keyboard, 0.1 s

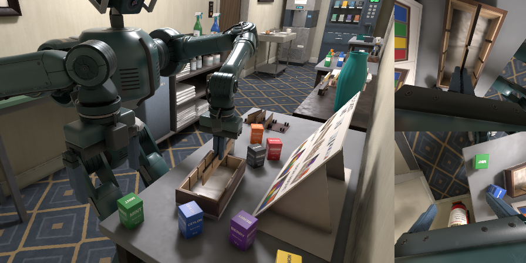R -154 297 405, 1 100 -1, 55 0 84, 110. L 71 403 672, 1 100 1, -90 0 43, 3. Base. Camera 516, 1 44 90, 100 -2 0

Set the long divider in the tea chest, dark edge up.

L> a2 f3 s4 x3
